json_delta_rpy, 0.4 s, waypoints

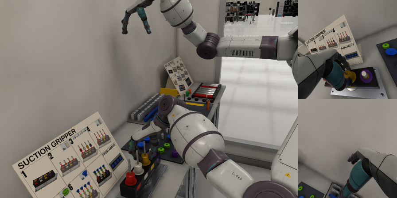R 836 -54 583, 0 0 -100, 100 0 0, 119, tips 21 -14 152, 30 130 154, 6 130 155. L 625 330 112, -1 1 -100, -92 -39 1, 22, tips 21 -36 153, 34 -80 154, 8 -77 154. Base. Camera 262 1032 670, 40 -84 -36, -91 -42 -4

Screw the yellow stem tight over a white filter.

{"right": {"position": {"x": 0.5, "y": 0.7, "z": -0.7}, "rotation": {"roll": 0.1, "pitch": 0.2, "yaw": -0.1}}, "left": {"position": {"x": 1.2, "y": 0.3, "z": 0.3}, "rotation": {"roll": -1.0, "pitch": -0.7, "yaw": -44.4}, "grip": 0.06, "thumb": {"thumb_x": 2.7, "thumb_y": -26.7, "thumb_z": -8.4}, "index": {"index_x": -1.8, "index_y": 11.6, "index_z": -3.0}, "middle": {"middle_x": 0.1, "middle_y": 11.0, "middle_z": -5.0}}, "base": {"forward": 0.1, "left": 0.0, "turn_left": 0.0}}
